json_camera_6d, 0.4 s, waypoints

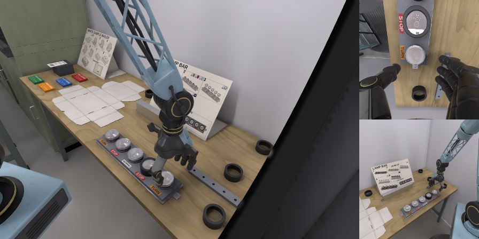R -25 171 687, -3 80 60, 68 -42 60, 92, tips 0 -59 176, 30 56 178, 0 57 178, -30 56 178. Camera 1487, 4 -81 -58
{"arm": {"position": [-0.025, 0.171, 0.687], "rotation": [-0.735, -0.424, 0.530, 0.678, -0.423, 0.601], "gripper": 0.092, "thumb": [0.000, -0.059, 0.176], "index": [0.030, 0.056, 0.178], "middle": [0.000, 0.057, 0.178], "ring": [-0.030, 0.056, 0.178]}}

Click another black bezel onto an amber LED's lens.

{"arm": {"position": [0.101, 0.249, 0.618], "rotation": [-0.734, -0.420, 0.534, 0.679, -0.422, 0.601], "gripper": 0.092, "thumb": [0.000, -0.059, 0.176], "index": [0.030, 0.056, 0.178], "middle": [0.000, 0.057, 0.178], "ring": [-0.030, 0.057, 0.177]}}
